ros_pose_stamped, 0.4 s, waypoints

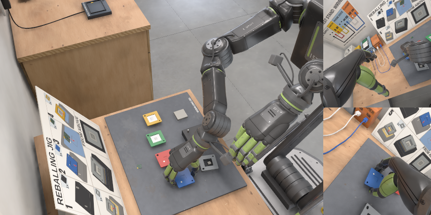R 602 33 24, 0 0 -100, 100 -6 0, 52, tips 15 13 125, 23 80 125, 6 80 125, -10 40 61, -21 40 55. L 483 163 286, 0 0 -100, -100 0 0, 96, tips 15 12 123, 21 -106 124, 4 -106 125, -13 -107 122, -28 -104 102. Camera 873 519 960, -26 -62 -74, -91 42 -3
right_pose: {position: {x: 0.6020, y: 0.0326, z: 0.0236}, orientation: {x: -0.729, y: -0.685, z: -0.001, w: 0.000}}
right_gripper: {position: 0.0515}
right_thumb: {thumb_x: 0.0149, thumb_y: 0.0134, thumb_z: 0.1245}
right_index: {index_x: 0.0233, index_y: 0.0798, index_z: 0.1253}
right_middle: {middle_x: 0.0064, middle_y: 0.0801, middle_z: 0.1255}
right_ring: {ring_x: -0.0099, ring_y: 0.0400, ring_z: 0.0611}
right_little: {little_x: -0.0213, little_y: 0.0402, little_z: 0.0550}
left_pose: {position: {x: 0.4833, y: 0.1635, z: 0.2858}, orientation: {x: 0.707, y: -0.707, z: 0.000, w: 0.002}}
left_gripper: {position: 0.0960}
left_thumb: {thumb_x: 0.0150, thumb_y: 0.0119, thumb_z: 0.1231}
left_index: {index_x: 0.0211, index_y: -0.1056, index_z: 0.1242}
left_middle: {middle_x: 0.0040, middle_y: -0.1062, middle_z: 0.1253}
left_ring: {ring_x: -0.0126, ring_y: -0.1069, ring_z: 0.1215}
left_little: {little_x: -0.0282, little_y: -0.1043, little_z: 0.1022}

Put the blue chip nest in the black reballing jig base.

right_pose: {position: {x: 0.6005, y: 0.0302, z: 0.0469}, orientation: {x: -0.727, y: -0.686, z: 0.001, w: -0.005}}
right_gripper: {position: 0.0370}
right_thumb: {thumb_x: 0.0153, thumb_y: 0.0256, thumb_z: 0.1234}
right_index: {index_x: 0.0228, index_y: 0.0737, index_z: 0.1246}
right_middle: {middle_x: 0.0063, middle_y: 0.0738, middle_z: 0.1245}
right_ring: {ring_x: -0.0099, ring_y: 0.0411, ring_z: 0.0565}
right_little: {little_x: -0.0215, little_y: 0.0415, little_z: 0.0517}
left_pose: {position: {x: 0.4833, y: 0.1632, z: 0.2859}, orientation: {x: 0.707, y: -0.707, z: 0.000, w: 0.001}}
